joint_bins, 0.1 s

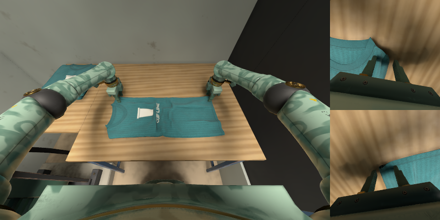R joints 80 24 -91 40 109 -83 -48, 630 -286 27, 4 1 -100, -100 1 -4, 47. L joints 75 25 -78 43 99 -89 -46, 623 294 25, 3 0 -100, 100 0 3, 46. Torso joints 320. Base. Head 0 55. Camera 145 0 565, 57 0 -82, 0 -100 0

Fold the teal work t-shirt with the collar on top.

126 126 129 124 127 130 125 108 127 127 128 125 127 130 126 106 128 128 128 128 128 128
